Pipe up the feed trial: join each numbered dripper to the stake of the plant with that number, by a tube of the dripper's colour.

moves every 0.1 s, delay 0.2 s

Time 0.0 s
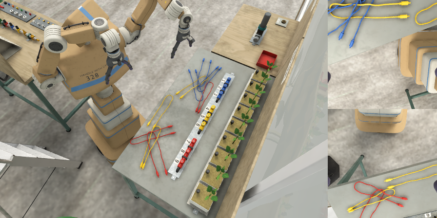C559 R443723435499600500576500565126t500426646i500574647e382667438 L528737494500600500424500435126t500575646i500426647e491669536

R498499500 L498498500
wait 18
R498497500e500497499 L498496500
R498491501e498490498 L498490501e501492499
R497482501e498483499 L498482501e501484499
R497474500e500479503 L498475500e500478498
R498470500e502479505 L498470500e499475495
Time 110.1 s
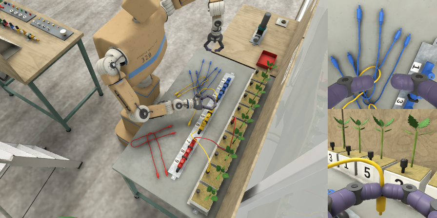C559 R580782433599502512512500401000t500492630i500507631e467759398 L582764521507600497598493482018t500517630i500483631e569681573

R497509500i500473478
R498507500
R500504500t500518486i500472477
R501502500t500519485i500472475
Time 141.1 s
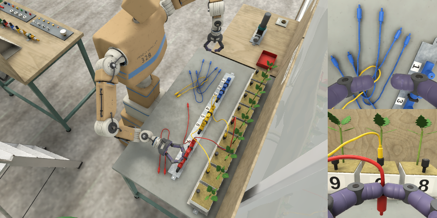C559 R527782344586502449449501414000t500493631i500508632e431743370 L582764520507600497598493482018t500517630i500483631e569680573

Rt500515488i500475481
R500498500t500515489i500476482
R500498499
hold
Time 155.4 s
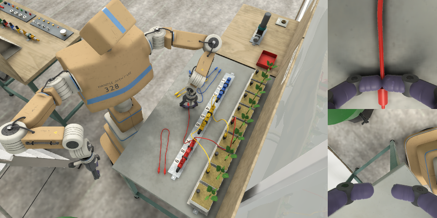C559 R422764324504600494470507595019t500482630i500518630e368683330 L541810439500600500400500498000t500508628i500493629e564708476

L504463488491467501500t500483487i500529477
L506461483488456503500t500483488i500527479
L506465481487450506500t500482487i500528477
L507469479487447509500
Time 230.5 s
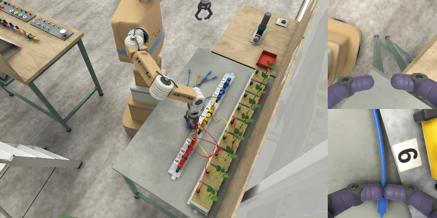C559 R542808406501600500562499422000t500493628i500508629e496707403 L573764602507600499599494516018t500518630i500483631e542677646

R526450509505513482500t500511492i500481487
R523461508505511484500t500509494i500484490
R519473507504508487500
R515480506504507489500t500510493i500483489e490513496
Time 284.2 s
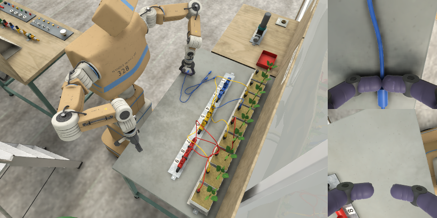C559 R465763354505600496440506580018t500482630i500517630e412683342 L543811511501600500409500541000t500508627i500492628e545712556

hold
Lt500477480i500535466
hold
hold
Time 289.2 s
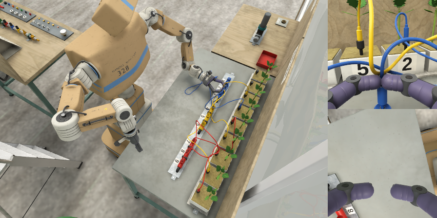C559 R465763354505600496440506580018t500482630i500517630e412683342 L597788459575502434434500425000t500507630i500491631e534748542

L495509504e495507500
L495513504e493509498
L495516504
L495517504
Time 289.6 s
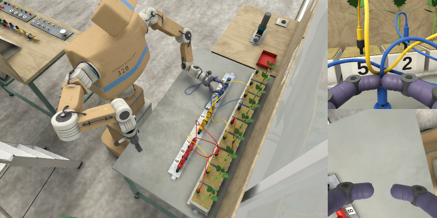C559 R465763354505600496440506580018t500482630i500517630e412683342 L596789460575501434434500425000t500507630i500491631e533750542

hold
L497510502
L499505501
L499501500e499500504
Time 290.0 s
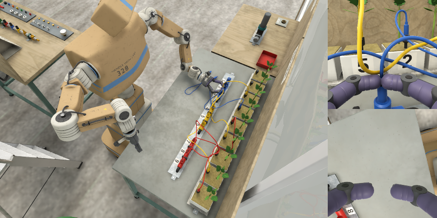C559 R465763354505600496440506580018t500482630i500517630e412683342 L596790460576500435435500424000t500507630i500491631e532752541

L500498500
L500497500
hold
hold
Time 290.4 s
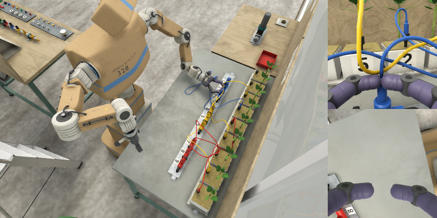C559 R465763354505600496440506580018t500482630i500517630e412683342 L596790460575502434434500425000t500507630i500491631e532751543

L499501501
L498504501
hold
hold
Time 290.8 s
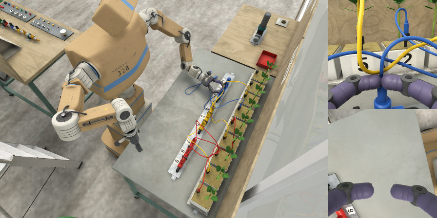C559 R465763354505600496440506580018t500482630i500517630e412683342 L596790460575502434434500425000t500507630i500491631e532751543

L499502501
L500499500
hold
hold
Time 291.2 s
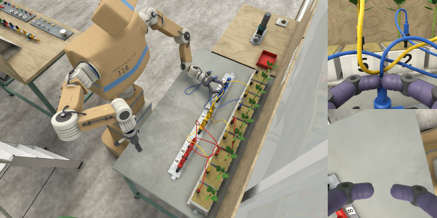C559 R465763354505600496440506580018t500482630i500517630e412683342 L596790460575501434434500425000t500507630i500491631e531752543

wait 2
L499500500t500481483i500531472
L499500501t500497495i500511490
L498500502t500509501i500494499
L493499506501500501500t500511501i500491500
L486498513502501502500t500511501i500489501
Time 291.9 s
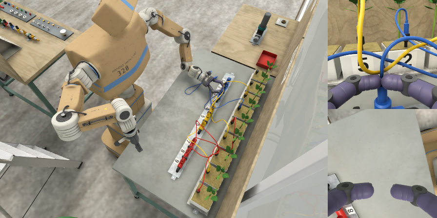C559 R465763354505600496440506580018t500482630i500517630e412683342 L596790460575502434434500424000t500508630i500492631e532751543

L477494526505504504500t500505500i500491501
L470489538508507506500t500501499i500497500e505465549
L468482548511512510500t500499500i500501500e503444563
L471476551513517512500t500499500e495429566
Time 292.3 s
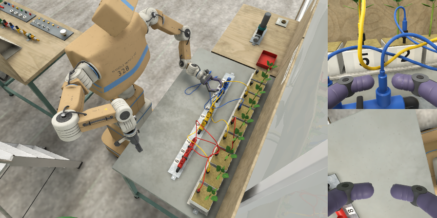C559 R465763354505600496440506580018t500482630i500517630e412683342 L591790465574507433433500426020t500519630i500482631e532748551

L478463547516519513500
L484454541519520514500
L491456529521523514500
L496464521523525514500
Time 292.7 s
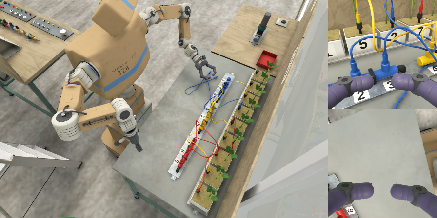C559 R465763354505600496440506580018t500482630i500517630e412683342 L580781484557530424420501440019t500518630i500483631e530722576

L502474515525524513500
L504491511533524511500
L504509507541524508500
L502526503547523504500
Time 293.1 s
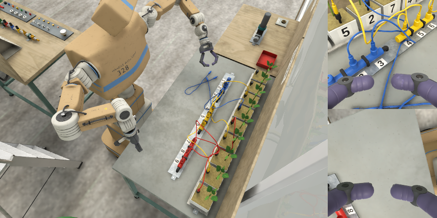C559 R465763354505600496440506580018t500482630i500517630e412683342 L577768493524561425405500469018t500518630i500483631e523707585

L500537500548520500500e551487412
L498545500542517499500e538485414
L500545502532512499500e524491425
L500537502520507499500e513500446
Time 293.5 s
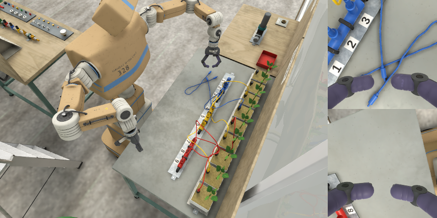C559 R466763354505600496440507580018t500482630i500517630e412683342 L578779496501595469400501501018t500518630i500483631e544705559

L501524502510503499500e506508469
L500511502e502505487
Le502504494
hold
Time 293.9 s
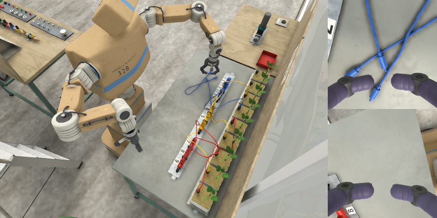C559 R465763354505600496440507580018t500482630i500517630e412683342 L578794497499600498401500513018t500518630i500483631e550704538

hold
L499501500500495500500
L499504499500489500500
L499510499500481499500
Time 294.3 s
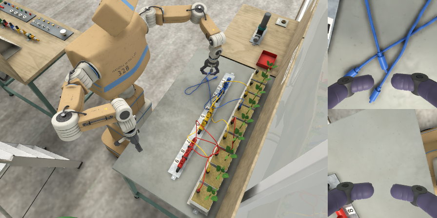C559 R465763354505600496440506580018t500482630i500517630e412683342 L578796497500600500401500513018t500518630i500483631e550705538

L498515499500475499500
L498520499500471499500
L499522498500472500500e499523491
L499520499500481500500e498525493
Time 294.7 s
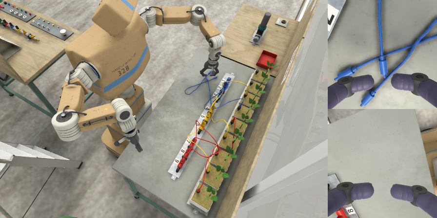C559 R465763354505600496440506580018t500482630i500517630e412683342 L578800497500600500401500489018t500518630i500483631e550708537

L499516501500490499500e497522497
L499512501500496499500
L499508501
hold
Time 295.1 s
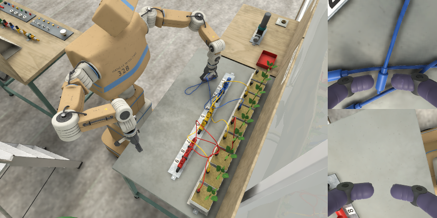C559 R465763354505600496440506580018t500482630i500517630e412683342 L578809496500600500408500461018t500518630i500483631e549717535

hold
hold
hold
hold
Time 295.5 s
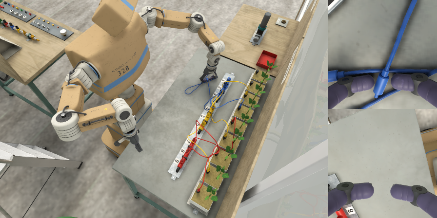C559 R465763354505600496440506580018t500482630i500517630e412683342 L578811496500600500408500460018t500518630i500483630e549719535

hold
hold
Lt500496500i500505500
hold
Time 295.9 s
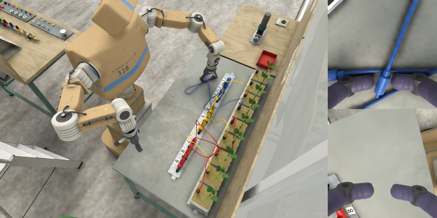C559 R465763354505600496440506580018t500482630i500517630e412683342 L578811496500600500408500460018t500518630i500483630e549719535

L498501501
Lt500497500i500505500
Lt500495497i500511495
Lt500484490i500525482
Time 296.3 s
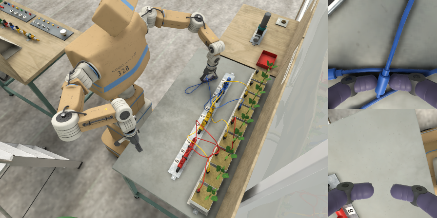C559 R465763354505600496440506580018t500482630i500517630e412683342 L578811496500600500408500460011t500515630i500487630e549719535

Lt500475480i500534466
Lt500475480i500534466
L499499501i500534468
L499497501t500476482
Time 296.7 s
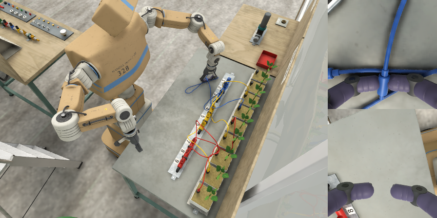C559 R465763354505600496440506580018t500482630i500517630e412683342 L578811496500600500408500460005t500512628i500491628e549719535

L499495501
L500490500t500476481i500535468
L500487495500502500500
L499491483500506500500
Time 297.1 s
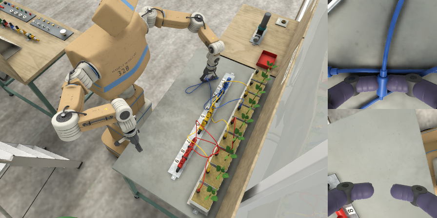C559 R465763354505600496440506580018t500482630i500517630e412683342 L578811496500600500408500460004t500511628i500490628e549719535

L499498476500508500500
L499506482500506500500
L499509493
L499506500
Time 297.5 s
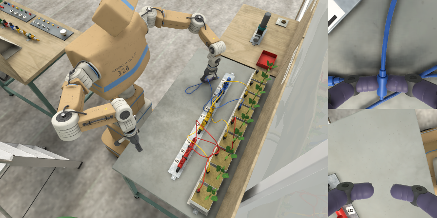C559 R465763354505600496440507580018t500482630i500517630e412683342 L578808491500600500406500467004t500511628i500490628e549717530

hold
L499499501
hold
Lt500478483i500534471
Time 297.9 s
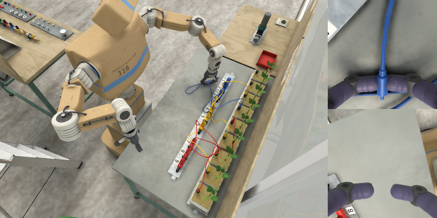C559 R465763354505600496440506580018t500482630i500517630e412683342 L579811489500600500405500469004t500511628i500490628e549719527

Lt500489493i500519489
L498498501t500501500i500501500
Lt500502500i500499500
Lt500504499i500497499
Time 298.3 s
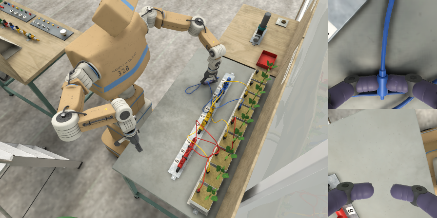C559 R465763354505600496440506580018t500482630i500517630e412683342 L579811489500600500405500469004t500511628i500490629e549719527

Li500497499
L499498500
L499495500i500498500
L499491501t500501501i500498501
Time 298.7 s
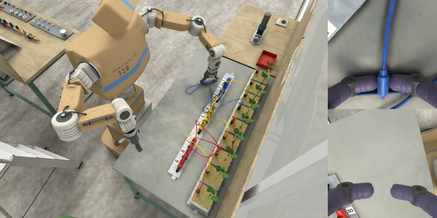C559 R465763354505600496440506580018t500482630i500517630e412683342 L578811489500600500405500469011t500515628i500487629e549719528

L499483501t500501502i500498501
L499477501t500501502i500498501
L498476501
L498480501i500499501
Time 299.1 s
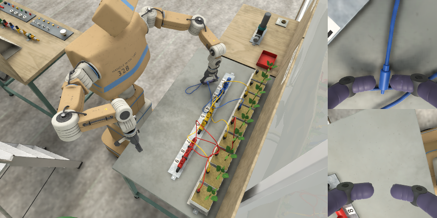C559 R465763354505600496440506580018t500482630i500517630e412683342 L579809489500600500405500469015t500517628i500485629e549717528

L499487501
L499494500
hold
hold
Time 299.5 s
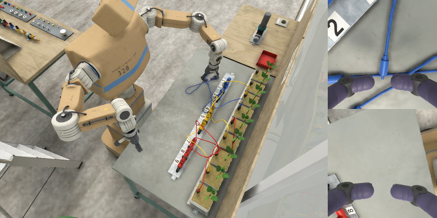C559 R465763354505600496440506580018t500482630i500517630e412683342 L579800489500600500405500469017t500517630i500483630e550714530

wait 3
L498498502
hold
L498499501
hold
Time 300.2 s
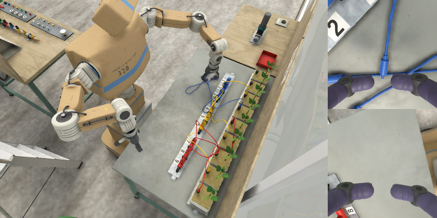C559 R465763354505600496440506580018t500482630i500517630e412683342 L579800489500600500405500469017t500517630i500483631e550714530

hold
L499507496500501500500
L499516491499502500500
L498522491
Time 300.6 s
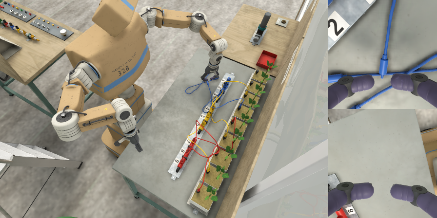C559 R465763354505600496440506580018t500482630i500517630e412683342 L578800489500600500405500469017t500517630i500483631e550714530

L498522495500501500500
L499517498
L499510499
hold
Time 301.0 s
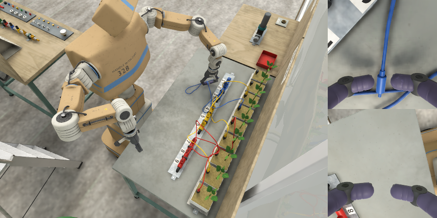C559 R465763354505600496440506580018t500482630i500517630e412683342 L578807486500600500405500470017t500517630i500483631e549718525

hold
L498500501
hold
Lt500495501i500504501
L498500502
L498500503i500505500
